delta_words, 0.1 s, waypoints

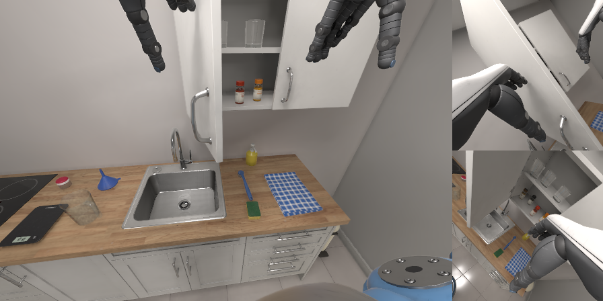R 259 22 414, 0 100 0, -40 0 92, 136, tips 21 -15 175, 30 148 177, 6 149 178, -18 150 173, -40 147 146. L -110 -24 419, 26 76 60, -29 65 -70, 136, tips 21 16 175, 29 -148 177, 6 -149 178, -18 -150 173, -40 -147 146. Camera 1913, 0 55 84, 100 0 0

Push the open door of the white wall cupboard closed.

R right 1 away 1 tipaway 0 L right 31 down 1 away 14 tipaway 2i501500500m500500500
